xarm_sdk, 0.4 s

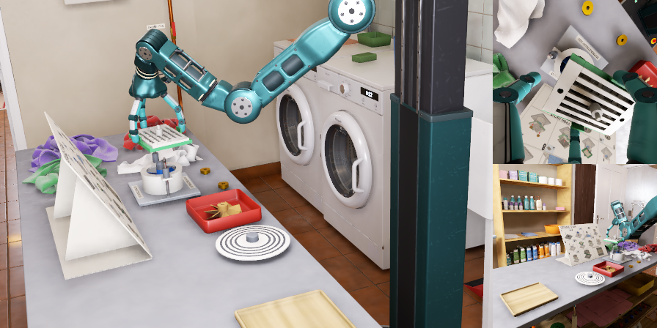R 556 -226 1005, 0 1 -100, -31 95 1, 127, tips 0 -68 154, 64 37 152, -63 36 152. Base. Camera 625 1483 1514, -17 -92 -35, -98 20 -7
arm.set_servo_cartesian([555.7, -226.1, 1005.1, 179.5, -0.1, -161.9])
arm.set_gripper_position(731)
arm.move_thumb(0.0, -68.4, 154.2)
arm.move_index(64.3, 37.1, 151.9)
arm.move_middle(-63.2, 36.5, 152.0)
base.move(0.0, 0.0, 0.0)

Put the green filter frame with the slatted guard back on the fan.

arm.set_servo_cartesian([552.8, -276.0, 977.9, 179.9, 0.1, -171.9])
arm.set_gripper_position(647)
arm.move_thumb(0.0, -68.3, 154.2)
arm.move_index(52.4, 29.9, 153.8)
arm.move_middle(-51.3, 29.7, 154.0)
